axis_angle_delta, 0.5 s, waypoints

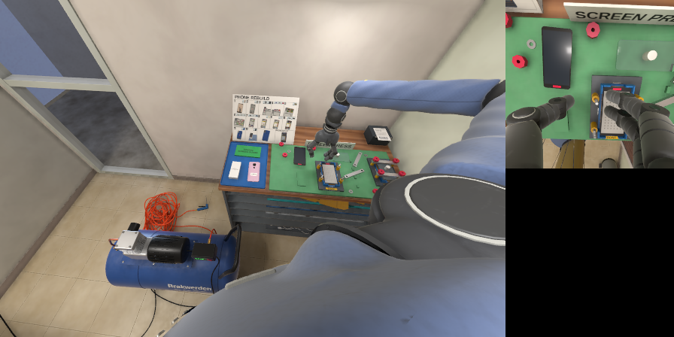R 555 -686 114, -1 0 -100, -58 -81 0, 53, tips 0 -38 177, 15 37 178, -15 37 178. Base. Head -28 52. Camera 121 -47 879, 54 -28 -79, -47 -88 0

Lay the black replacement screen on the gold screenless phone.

position: 9.6 2.8 -2.2; rotation: -0.09 -0.33 -0.94 1.2; gripper: 5.3; thumb: 0.0 0.0 0.0; index: 0.0 0.0 0.0; middle: 0.0 0.0 0.0
base: 0.0 0.0 0.0
head: 0.1 0.0
